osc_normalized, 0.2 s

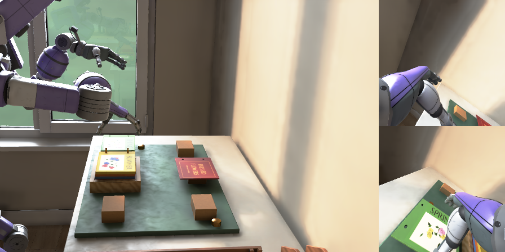R 493 28 91, 3 -1 -100, 98 -18 3, 96, tips 15 -27 115, 21 120 115, 4 121 116, -13 121 113. L 504 267 309, 39 -80 -45, -90 -44 0, 96, tips 15 12 123, 21 -106 124, 4 -106 125, -13 -107 122. Base. Camera 262 -1482 625, 30 90 -31, 95 -30 5

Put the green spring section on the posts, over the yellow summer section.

[-0.001, -0.010, -0.164, 0.000, 0.000, 0.000, -1.00, 0.005, 0.017, 0.012, 0.000, -0.006, 0.013, 0.000, -0.016, 0.010, 0.000, -0.013, 0.013, 0.000, 0.000, 0.000, 0.000, 0.000, 0.000, -1.00, 0.000, 0.000, 0.000, 0.000, 0.000, 0.000, 0.000, 0.000, 0.000, 0.000, 0.000, 0.000, 0.000, 0.000, 0.000]
